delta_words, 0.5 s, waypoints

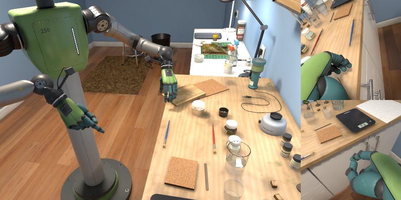R -238 491 626, 45 80 39, 47 16 -87, 0, tips 33 78 94, 29 110 121, 5 41 64, -10 38 59, -22 37 54. L 42 586 954, -16 99 -7, -24 3 97, 87, tips 15 4 125, 21 -98 126, 4 -98 125, -12 -98 122, -28 -99 105. Camera 635, -3 54 84, 100 5 0

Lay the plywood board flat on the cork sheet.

R near 1 tipaway 0t500500500m500500501r500500500l500500500 L down 8 tipaway 0 close 1t500500500i500500500m499500500l500500500
